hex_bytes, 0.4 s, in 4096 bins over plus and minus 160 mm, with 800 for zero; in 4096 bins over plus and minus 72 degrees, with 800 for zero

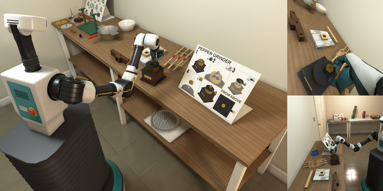R 22 756 1232, 0 100 0, 29 0 96, 34, tips 15 23 124, 23 71 125, 6 71 126, -10 40 66, -22 39 60. Base. Camera 909, -5 65 76, 100 7 0

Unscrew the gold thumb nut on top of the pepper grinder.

A3785B7F6800800800A708008008008008008008008008008008008008008008008027FE801
